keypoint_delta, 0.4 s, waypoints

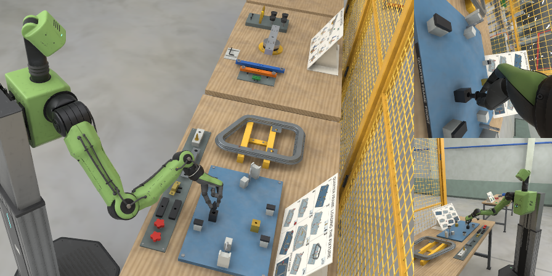R 138 1319 1204, 19 82 -54, 94 0 33, 4, tips 15 33 124, 16 59 126, 7 45 63, -10 43 55. Base. Camera 1403, 5 63 77, 100 -8 0

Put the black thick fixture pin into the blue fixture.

R502501501502503504494503501t501512497i502487496m500500500r500499501 B500500500
